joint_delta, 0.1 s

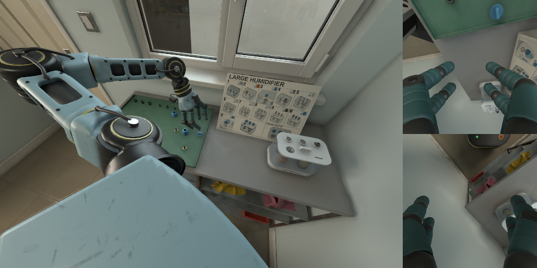R joints -40 134 58 106 -57 88 140, 431 -197 334, 0 0 -100, 0 100 0, 112, tips 19 -66 131, 19 66 131, -19 66 131, -19 -66 131. L joints 67 119 -74 129 -64 66 30, 312 379 194, 17 -36 -91, 91 42 1, 43, tips 19 30 131, 19 -30 131, -19 -30 131, -19 30 131. Torso joints 751. Base. Head 54 52. Camera 96 62 604, 36 50 -79, 81 -59 0

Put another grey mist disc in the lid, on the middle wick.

R500501500500499500500500i500500500m500500500 L500584428477516510337501t500501500i500500500m500500499r500500500 B500500500
